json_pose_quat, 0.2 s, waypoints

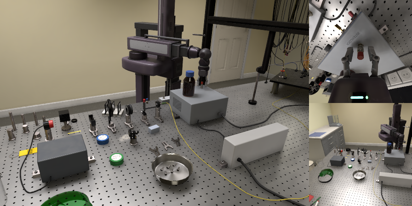R 47 562 159, 0 0 -100, -40 92 0, 36. Camera 1282 1195 630, -70 -58 -41, -64 76 1
{"arm": {"position": [0.047, 0.562, 0.159], "rotation": [0.002, -0.202, 0.979, -0.001], "gripper": 0.036}}

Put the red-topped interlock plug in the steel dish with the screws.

{"arm": {"position": [0.047, 0.562, 0.160], "gripper": 0.000}}
